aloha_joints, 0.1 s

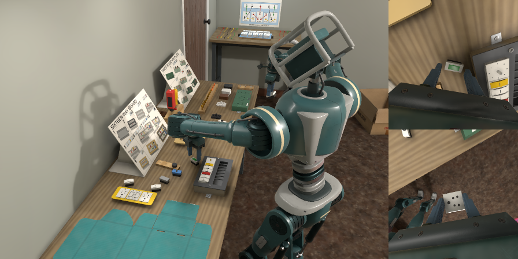R joints 98 51 -105 68 -82 82 -10, 555 -393 213, 2 1 -100, 43 -90 0, 44. L joints 83 33 -111 82 -92 64 -32, 502 182 49, -1 -1 -100, -99 -12 1, 54. Torso joints 471. Base. Camera -600 961 1047, 69 -49 -53, -59 -81 -2
[1.453, 0.573, -1.946, 1.436, -1.604, 1.120, -0.566, 0.49, 1.714, 0.895, -1.837, 1.195, -1.426, 1.435, -0.170, 0.40, 0.471, 0.000, 0.000, 0.000]

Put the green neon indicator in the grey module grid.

[1.426, 0.563, -1.952, 1.414, -1.617, 1.096, -0.565, 0.49, 1.714, 0.895, -1.837, 1.196, -1.427, 1.436, -0.169, 0.27, 0.471, 0.000, 0.000, 0.000]
